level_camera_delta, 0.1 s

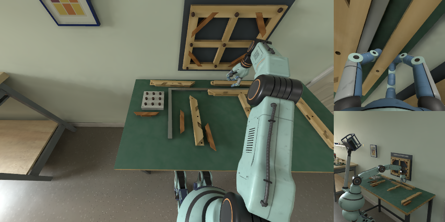R 455 535 600, 0 99 14, 0 -14 99, 22, tips 0 -27 147, 8 13 141, -7 12 141. Base. Camera 560, 0 83 55, 100 0 0

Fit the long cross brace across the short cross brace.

R500467499500500500485t500526488i498482495m503481494 B500500500
